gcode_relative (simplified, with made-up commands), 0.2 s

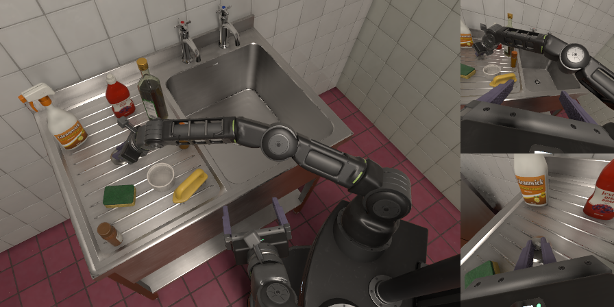R 872 -123 326, 68 6 -73, 10 -100 0, 19. L 377 -20 533, 40 -77 -50, -86 -50 7, 110. Camera 333 254 1265, 17 -47 -87, -93 -36 1

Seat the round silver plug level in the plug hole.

T1 G91 G1 X-4.9 Y-8.3 Z24.5 A0.0 B0.0 C0.0 S0.0
